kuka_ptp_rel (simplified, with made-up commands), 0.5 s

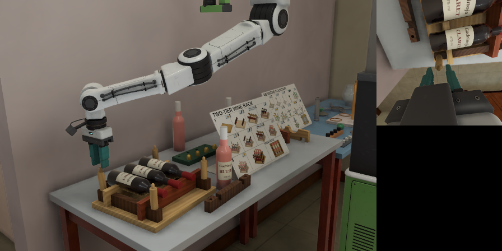R joints -88 68 82 37 -71 -78 134, 613 565 162, 1 -2 -100, -100 -10 0, 33. Torso joints 601. Base. Camera -404 1245 619, 65 -71 -27, -74 -67 -3

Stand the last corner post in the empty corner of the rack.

GRIP(0.0)
